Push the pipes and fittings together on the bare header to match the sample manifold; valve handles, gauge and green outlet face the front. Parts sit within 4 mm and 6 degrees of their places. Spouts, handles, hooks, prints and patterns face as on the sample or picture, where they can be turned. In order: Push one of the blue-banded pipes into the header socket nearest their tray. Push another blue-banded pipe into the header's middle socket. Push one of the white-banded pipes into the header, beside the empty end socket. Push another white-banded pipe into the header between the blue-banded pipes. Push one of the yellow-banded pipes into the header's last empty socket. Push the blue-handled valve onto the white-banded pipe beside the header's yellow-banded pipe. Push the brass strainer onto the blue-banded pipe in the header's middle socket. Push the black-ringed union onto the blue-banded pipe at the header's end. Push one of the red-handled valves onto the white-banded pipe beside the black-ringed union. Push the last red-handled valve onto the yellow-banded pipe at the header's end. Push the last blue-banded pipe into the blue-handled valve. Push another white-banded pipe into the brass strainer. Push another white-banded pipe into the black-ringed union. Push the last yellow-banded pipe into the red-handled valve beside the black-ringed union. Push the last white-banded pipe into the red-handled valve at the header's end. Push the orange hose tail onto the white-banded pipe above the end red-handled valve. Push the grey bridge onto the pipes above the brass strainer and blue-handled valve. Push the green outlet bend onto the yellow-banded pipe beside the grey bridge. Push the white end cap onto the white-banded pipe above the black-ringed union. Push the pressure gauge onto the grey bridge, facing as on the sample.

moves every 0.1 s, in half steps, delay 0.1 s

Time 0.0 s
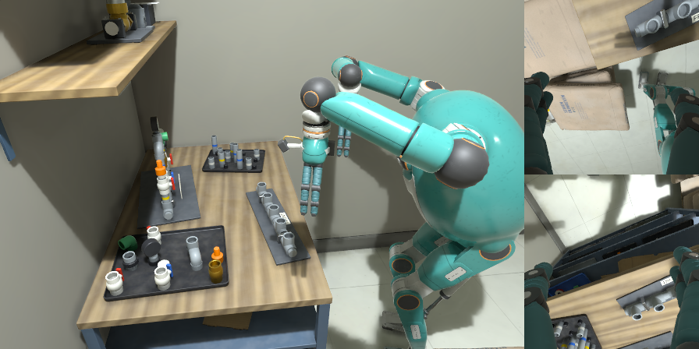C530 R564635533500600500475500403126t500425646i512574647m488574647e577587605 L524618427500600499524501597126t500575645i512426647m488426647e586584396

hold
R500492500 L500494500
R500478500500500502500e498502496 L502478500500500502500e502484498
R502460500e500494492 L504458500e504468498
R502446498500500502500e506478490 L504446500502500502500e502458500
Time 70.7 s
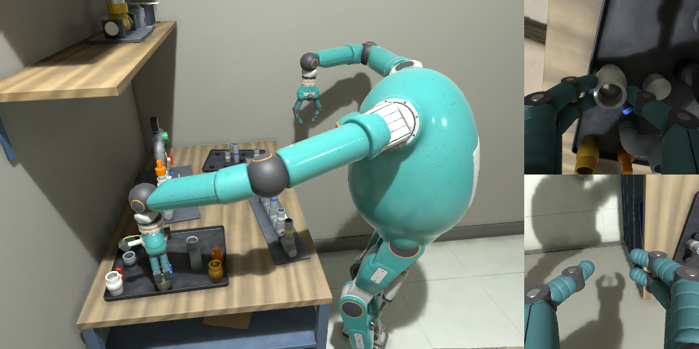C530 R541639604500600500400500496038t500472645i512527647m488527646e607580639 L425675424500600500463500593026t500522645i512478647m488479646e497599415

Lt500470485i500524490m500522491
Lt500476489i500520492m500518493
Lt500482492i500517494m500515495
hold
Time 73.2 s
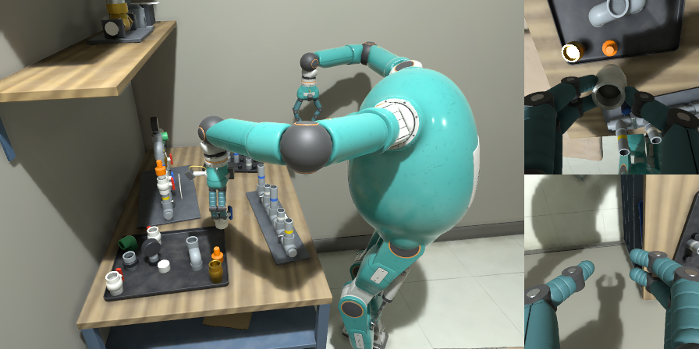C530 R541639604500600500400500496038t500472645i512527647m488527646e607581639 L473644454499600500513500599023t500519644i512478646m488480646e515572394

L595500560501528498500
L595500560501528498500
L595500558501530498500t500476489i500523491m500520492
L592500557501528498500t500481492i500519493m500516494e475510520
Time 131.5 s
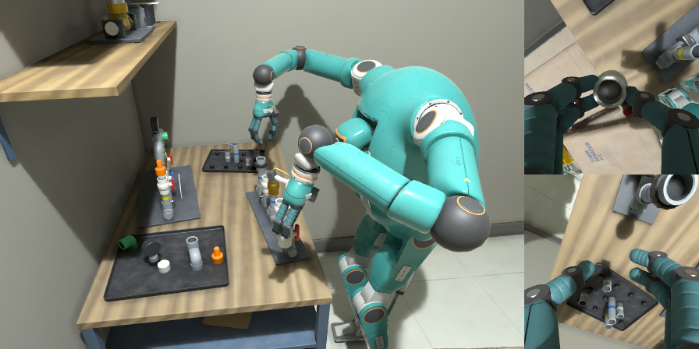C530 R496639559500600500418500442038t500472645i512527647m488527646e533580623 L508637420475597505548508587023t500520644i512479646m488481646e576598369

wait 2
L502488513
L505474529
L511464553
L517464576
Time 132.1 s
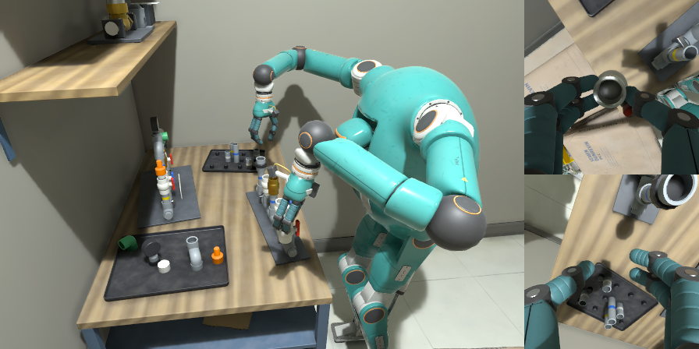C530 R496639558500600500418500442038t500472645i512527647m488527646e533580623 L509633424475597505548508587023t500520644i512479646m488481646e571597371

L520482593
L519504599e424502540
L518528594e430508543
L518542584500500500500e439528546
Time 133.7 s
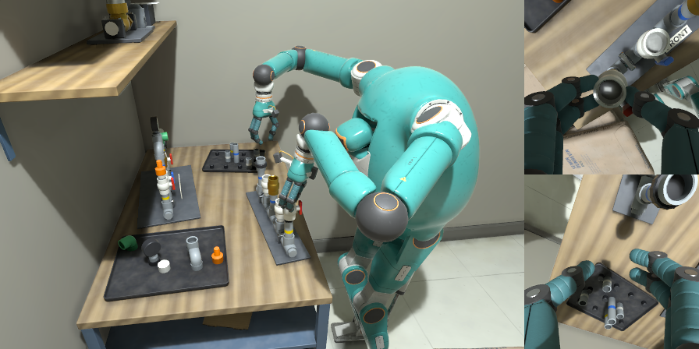C530 R496639559500600500418500442038t500472645i512527647m488527646e533580623 L512645456478597506551506586023t500520644i512479646m488481646e550606385

L502514500
L502516500
L500518500
L500520500
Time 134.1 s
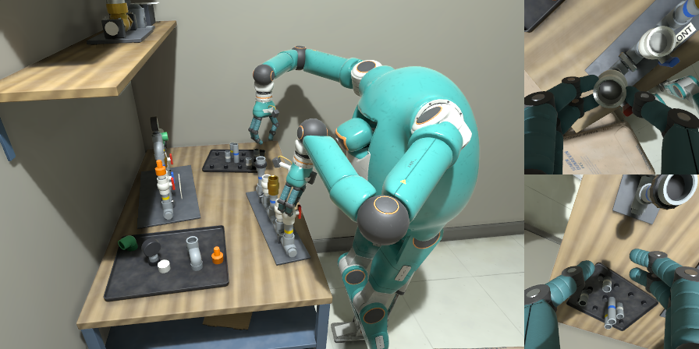C530 R496639559500600500418500442038t500472645i512527647m488527646e533580623 L512649456477597506551507586023t500520644i512479646m488481646e551608384

L502520500
L502520500
hold
hold
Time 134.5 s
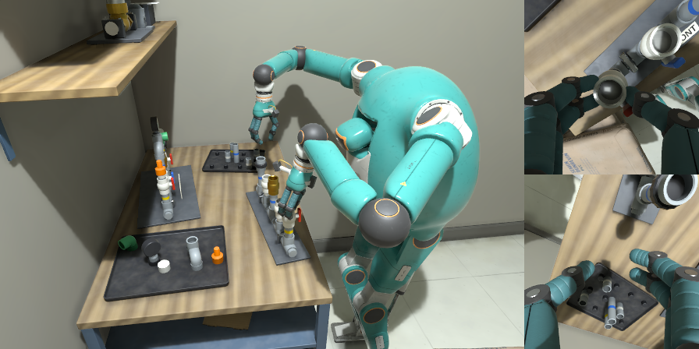C530 R496639559500600500418500442038t500472645i512527647m488527646e533580623 L513651456477597506551507586023t500520644i512479646m488481646e551609384

Lt500470485i500524491m500523491
L500514500
Lt500477490i500518494m500517494
L500508500t500492497i500507498m500506498
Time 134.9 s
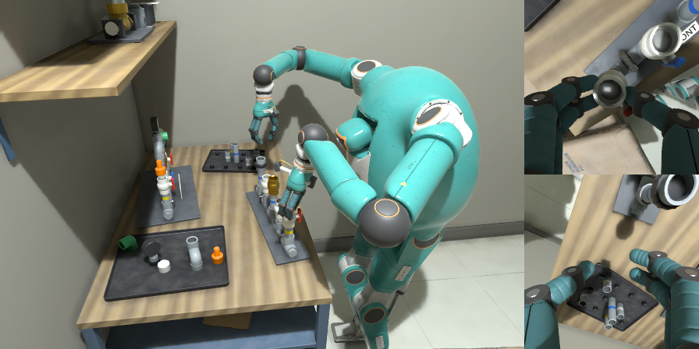C530 R496639559500600500418500442038t500472645i512527647m488527646e532580623 L513651456477597506551507586023t500520644i512479646m488480646e551609384

L500504500t500501500i500500499m500499500
L500502500t500503500i500499500m500498500
L500498500t500504500i500498500m500497500
Lt500504500i500497500m500496500
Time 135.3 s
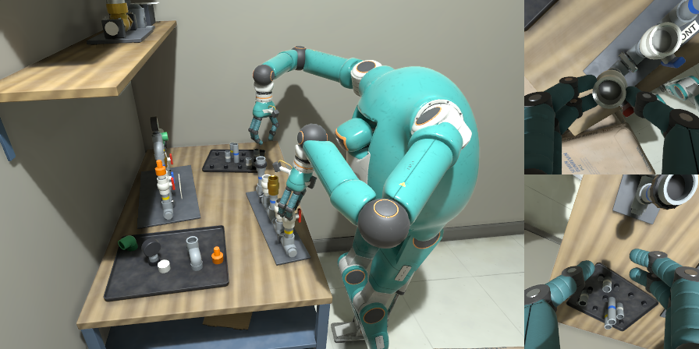C530 R496639559500600500418500442038t500472645i512527647m488527646e532580623 L513651456478597506551506586030t500524644i512476646m488478646e551609384

L500496500t500509501i500491500m500491500
L500486498t500508501m500491500
L501472494i500495501
L506458477498500498500t500503500i500498500
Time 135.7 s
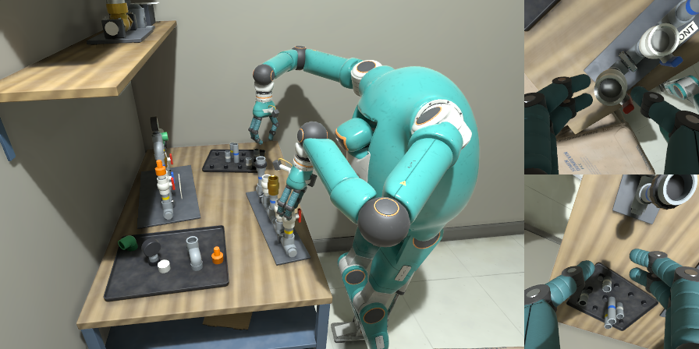C530 R496639559500600500418500442038t500472645i512527647m488527646e533580623 L513647456478597506551506586045t500531645i512468647m488469646e551607384

L516454454499500496500
L525468427499500494500t500501500m500499501
L533486404498500489500
L535496390498500489500
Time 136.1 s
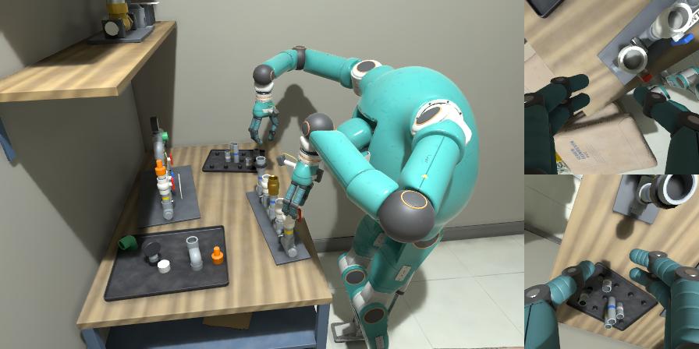C530 R496639559500600500418500442038t500472645i512527647m488527646e533580623 L518640440482598504551505586048t500533645i512468646m488468647e563597374

L536500388498500489500
L538500389498500489500
L538502389498498489500
L538512389498498489500
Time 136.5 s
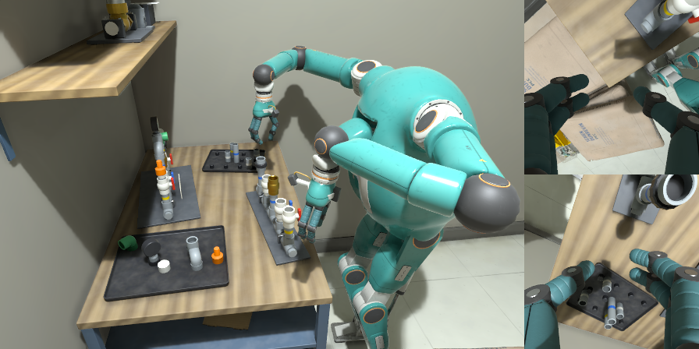C530 R496639559500600500418500442038t500472645i512527647m488527646e533580623 L527641416490600503551503586048t500533645i512468646m488468647e589581366

L535524390496500489500
L535544394495500491500
L531558404497500491500
L522550431497500493500
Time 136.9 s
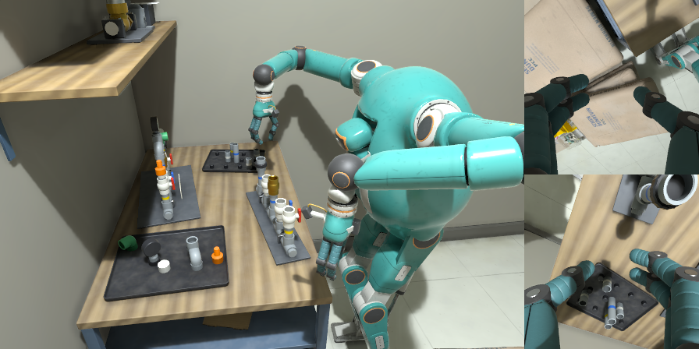C530 R496639559500600500418500442038t500472645i512527647m488527646e533580623 L534649393498600501552500586048t500533645i512468646m488468647e601565368

L515534458
L507516481
L503504494
hold
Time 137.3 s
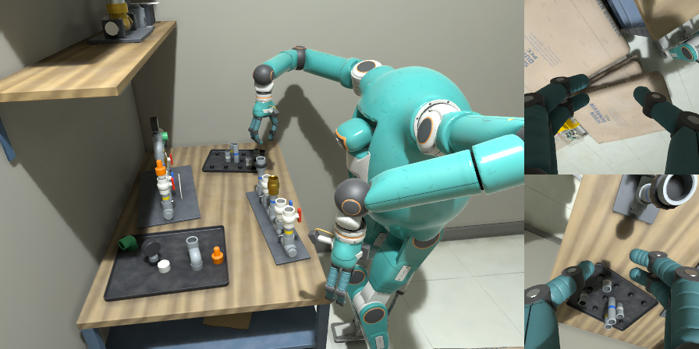C530 R496639559500600500418500442038t500472645i512527647m488527646e533580623 L537654387500600500552500586048t500533645i512468646m488468647e602564369

L500500500
R500500502
R494500509
R486500522
R472500544
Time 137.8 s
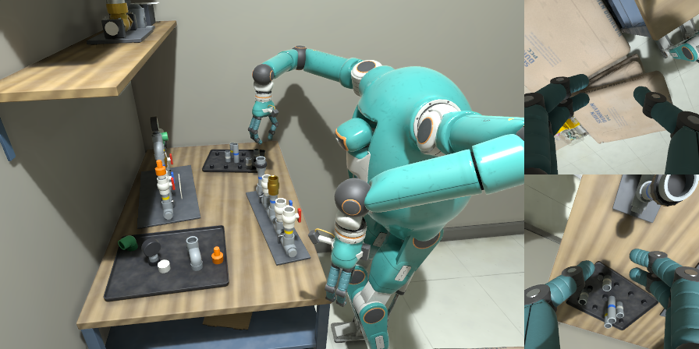C530 R495639561500600500418500442038t500472645i512527647m488527646e534580624 L537654387500600500552500586048t500533645i512468646m488468647e602564369

R458500564
R450500579
R445500586
R442504589
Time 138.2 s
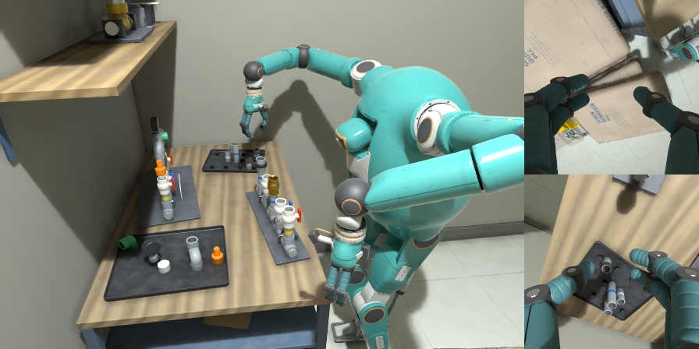C530 R484639577501600500418500442038t500472645i512527647m488527646e538579628 L537654387500600500552500586048t500533645i512468646m488468647e602564369

R442508589
R442522589
R444538588
R449554581e491518494
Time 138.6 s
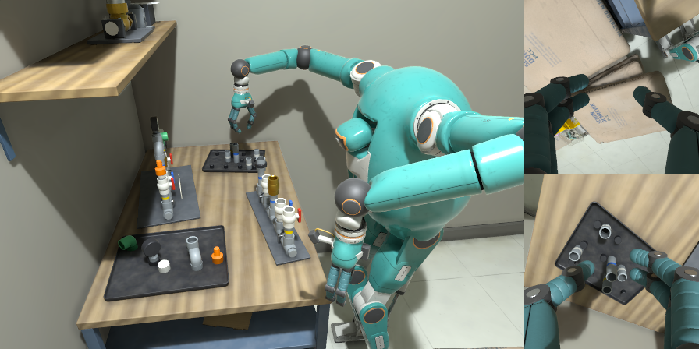C530 R470645599501600499418500443038t500472645i512527647m488527646e539582629 L537654387500600500552500586048t500533645i512468646m488468647e602564369

R455558569
R467544549
R481530529
R491514515
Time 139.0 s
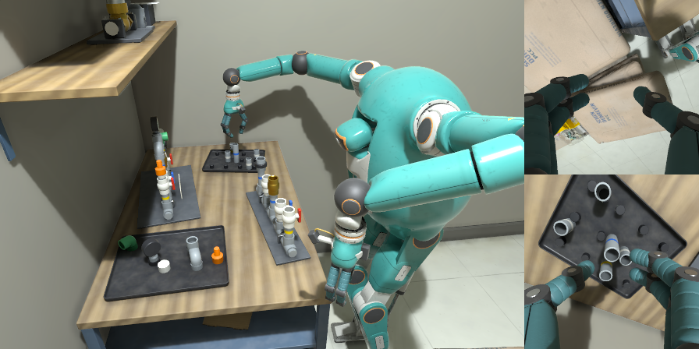C530 R464653609501600499418500442038t500472645i512527647m488527646e536586627 L536654387500600500552500586048t500533645i512468646m488468647e602564369

hold
hold
hold
R500516500
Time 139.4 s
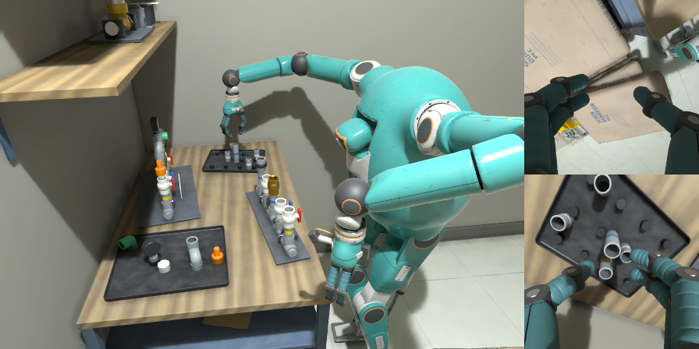C530 R464654609500600500418500442038t500472645i512527647m488527646e536587627 L537654387500600500552500586048t500533645i512468646m488468647e602564369

R502534500
R502540498
R502536500
R502534500
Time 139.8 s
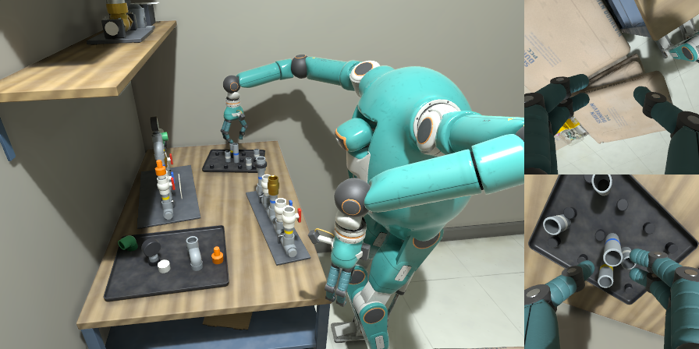C530 R464662609500600500418500442038t500472645i512527647m488527646e536590626 L536654387500600500552500586048t500533645i512468646m488468647e602564369

R500532500
R500524500
R500516500
R500510500
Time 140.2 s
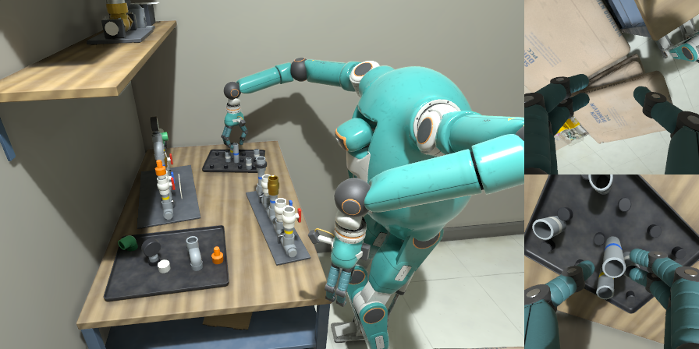C530 R464667609500600500418500442038t500472645i512527647m488527646e535593626 L536654387500600500552500586048t500533645i512468646m488468647e602564369

hold
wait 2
Rt500508500i500492500m500492500
Rt500512500i500488500m500488500
Rt500512500i500488500m500488500
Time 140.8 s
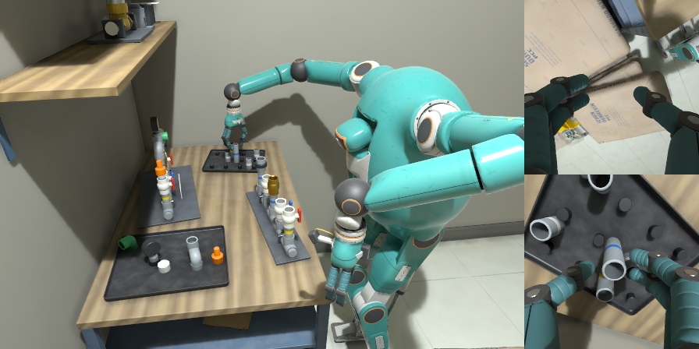C530 R464668609500600500418500442026t500479645i512521647m488522647e535593626 L537654387500600500552500586048t500533645i512468646m488468647e602564369

Rt500502500i500499500m500499500
Rt500509496i500493497m500494497
Rt500521490i500484493m500485494
Rt500530483i500476489m500476489
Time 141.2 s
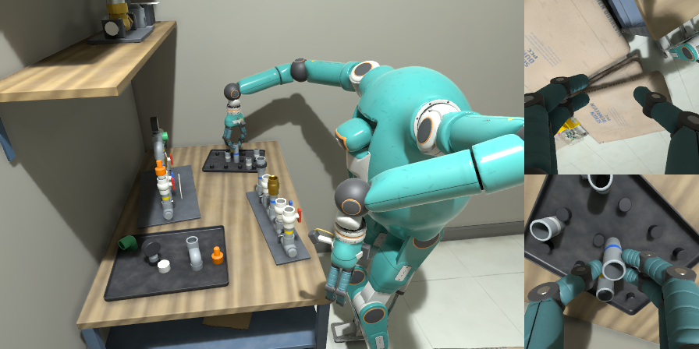C530 R464668609500600500418500442017t500484645i512517646m488517646e535593626 L537654387500600500552500586048t500533645i512468646m488468647e602564369

hold
Ri500477490m500476490
Rt500527485m500476489
hold
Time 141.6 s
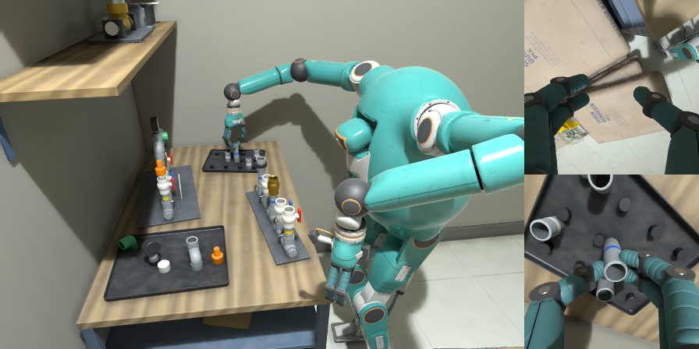C530 R464668609500600500418500442014t500486644i512516646m488517646e535593626 L537654387500600500552500586048t500533645i512468646m488468647e602564369

hold
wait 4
R500494500
R500482500
R500460500
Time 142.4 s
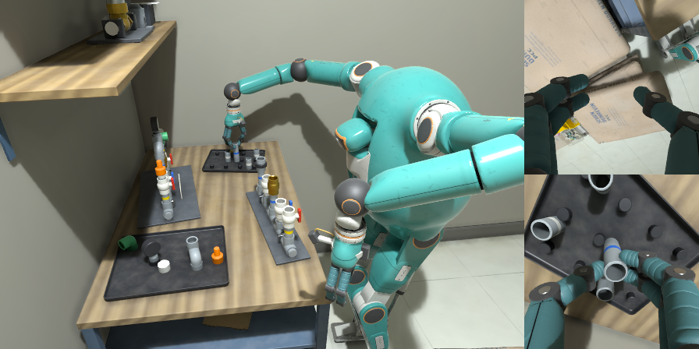C530 R464665609500600500418500442014t500486644i512516646m488517646e535592626 L536654387500600500552500586048t500533645i512468646m488468647e602564369

R500438500
R504418490502500500500
R508406477e506454503
R514400454500498500500
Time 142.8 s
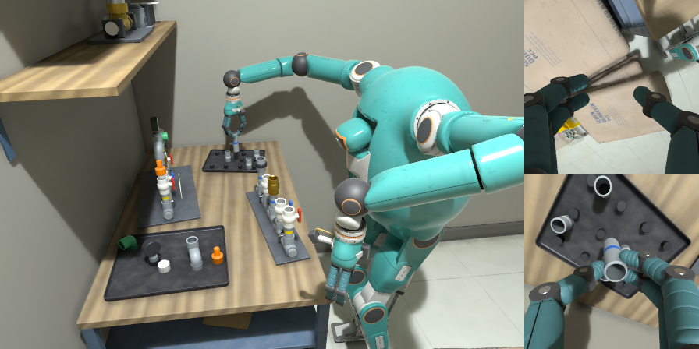C530 R465649607500600501418500442014t500486644i512516646m488517646e537585627 L537654387500600500552500586048t500533645i512468646m488468647e602564369

R523400427500494500500
R530404410500492498500
R534406400500494498500
R535420394498494500500
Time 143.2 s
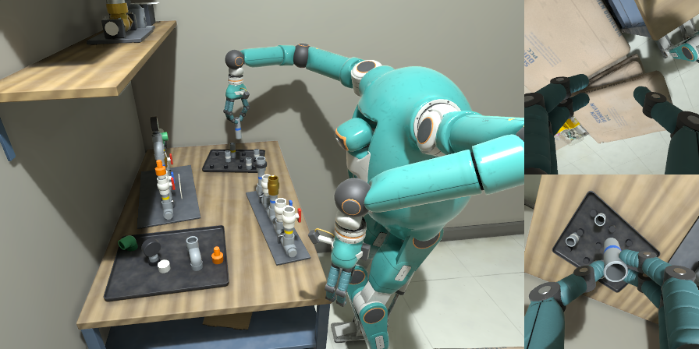C530 R471627588500600501421500439014t500486644i512516646m488517646e535577625 L537654387500600500552500586048t500533645i512468646m488468647e602564369

R535440394498492500500e473476471
R533462394500492498500e468482464
R533484394500494498500
R535496392498494500500
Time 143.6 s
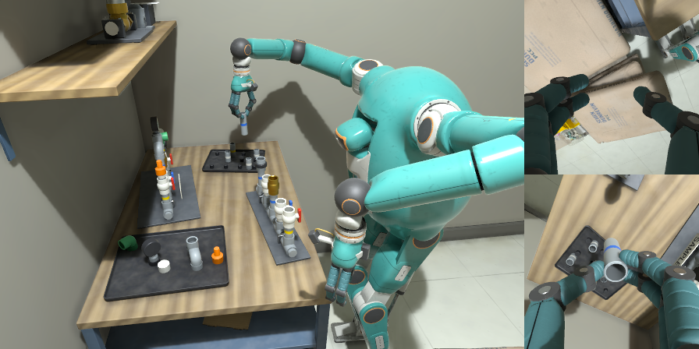C530 R479618562500600501425500434014t500486644i512516646m488517646e528573618 L536654387500600500552501586048t500533645i512468646m488468647e602564369

R535502394498492500500
R533500394500492500500t500526486i500476489m500475489
R533500394500492500500
R535502394498492500500e461496434
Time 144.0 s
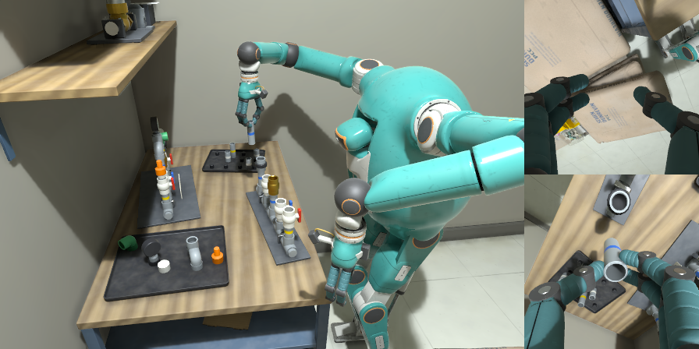C530 R486618541499600501429500430013t500486644i512516646m488517646e519574606 L537654387500600500552500586048t500533645i512468646m488468647e602564369

R535502394498494498500
R535500394500494498500
R533498394500492500500
R532500396498492500500
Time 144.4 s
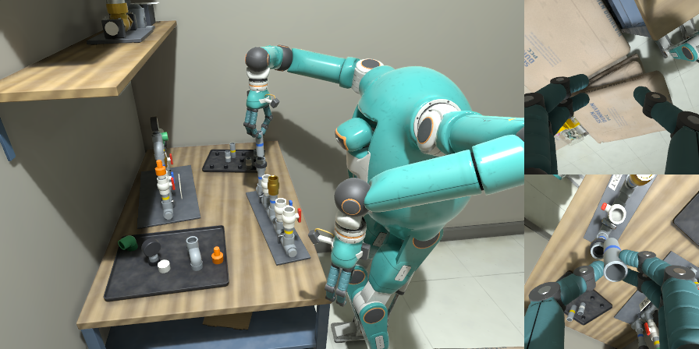C530 R493618518500600501432501426013t500486644i512516646m488517646e511573588 L536654387500600500552501586048t500533645i512468646m488468647e602564369

R534502396498494500500
R535504394500494500500
R535508392500492500500e490494403
R532520398498492500500e497500410
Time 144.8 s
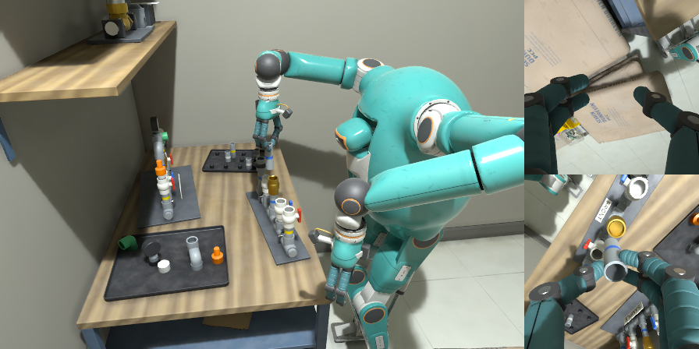C530 R501620494500600501437501423013t500486644i512516646m488517646e508573566 L537654387500600500552501586048t500533645i512468646m488468647e602564369

R530540408498494500500
R525544427498494500500
R514536452
R506520475
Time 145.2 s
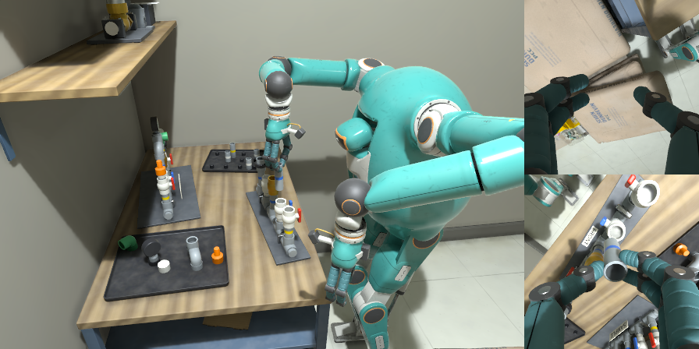C530 R506628477501600501440501420013t500486644i512516646m488517646e508576551 L536654387500600500552500586048t500533645i512468646m488468647e602564369

R504508490
hold
hold
hold
R500510502497500504500
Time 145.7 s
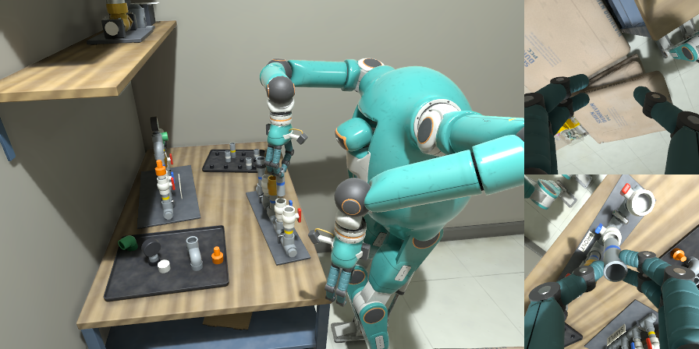C530 R506629477501600500440500420013t500486644i512516646m488517646e508577550 L537654387500600500552500586048t500533645i512468646m488468647e602564369

R501520504495500505500
R503522505495498505500
R503520505495498505500
R502518502495500503500
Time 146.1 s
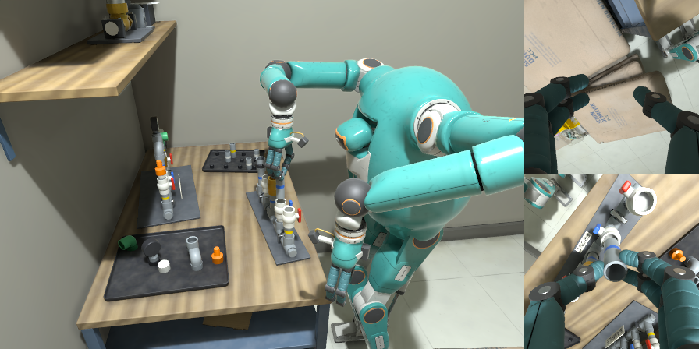C530 R507633477496600497440495420013t500486644i512516646m488517646e507580553 L537654387500600500552500586048t500533645i512468646m488468647e602564369

R502514500
R500514500
R500516500
R502522502
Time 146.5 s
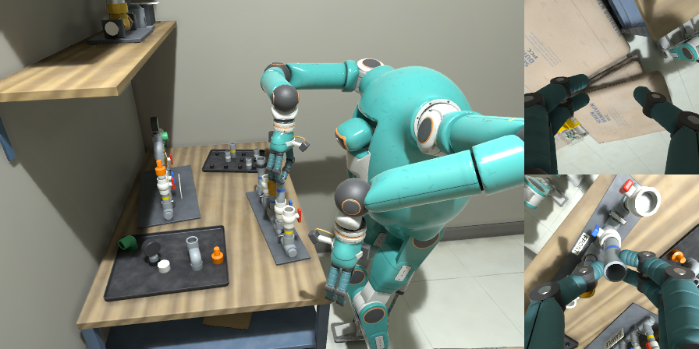C530 R507635477496600495440494420013t500486644i512516646m488517646e507581554 L537654387500600500552501586048t500533645i512468646m488468647e602564369

R501530504
R500530502
R500530502
R500526502
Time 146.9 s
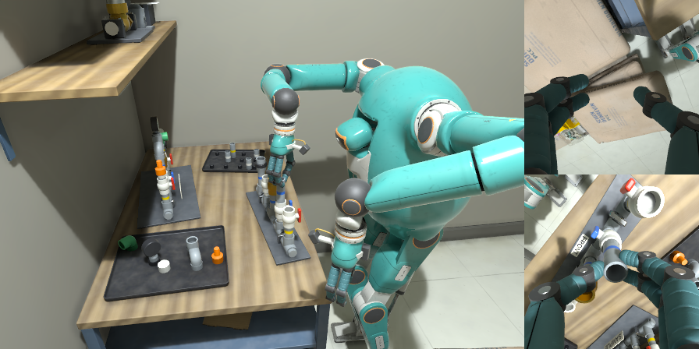C530 R507638477496600495440493420013t500486644i512516645m488517646e507583555 L537654387500600500552500586048t500533645i512468646m488468647e602564369

Rt500527485i500477490m500477490
R499518504
hold
Rt500521490i500482493m500482493
R500512502t500507497i500494498m500493498
R500508502t500499500i500501500m500501500
R498506502t500498500i500501500m500501500
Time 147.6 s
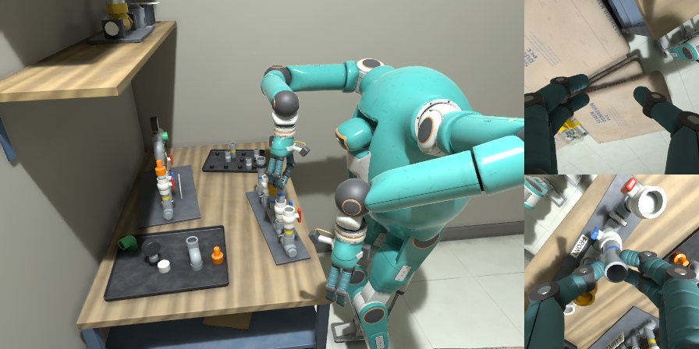C530 R507639477496600495440493420016t500485643i512517646m488518646e507583555 L537654387500600500552500586048t500533645i512468646m488468647e602564369

R498502502t500497500i500502500m500503500
Rt500496500i500503500m500503500
R500498500t500490501i500508500m500508500
R500488500t500490502i500509501
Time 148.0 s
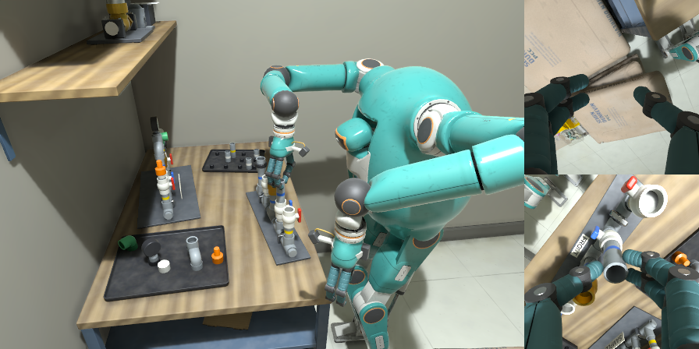C530 R507639478496600496440494420029t500477644i512523646m488524646e507583554 L536654387500600500552501586048t500533645i512468646m488468647e602564369

R500472502i500506501m500504501
R495454517
R492442537
R484450566e500468561
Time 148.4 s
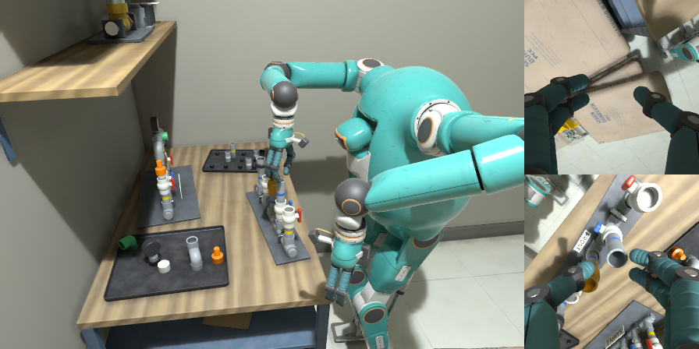C530 R506628483496600495440494420037t500473645i512527647m488527647e507578558 L536654387499600500552501586048t500533645i512468646m488468647e602564369

R478468590502500498500e502478584
R472486605
R471498609
R471502611502500498500
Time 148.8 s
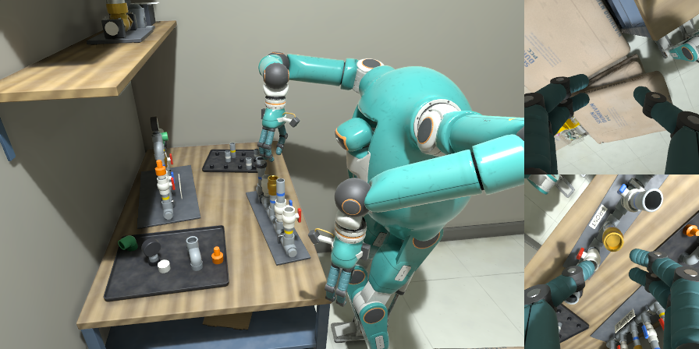C530 R500625503496600496440495420037t500472645i512527647m488527647e509576579 L536654387500600500552500586048t500533645i512468646m488468647e602564369

R471500611
R473500611502500498500
R473504611
R471516611502500498500e544500587
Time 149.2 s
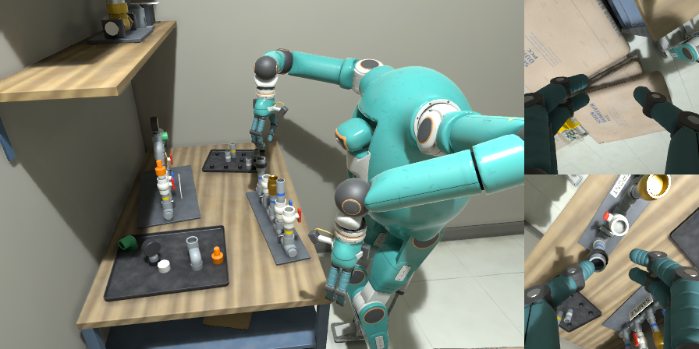C530 R494626528497600497440496420037t500472645i512527647m488527647e516577601 L537654387500600500552500586048t500533645i512468646m488468647e602564369

R470532613
R471556611502500498500
R471574611
R471586611502500498500
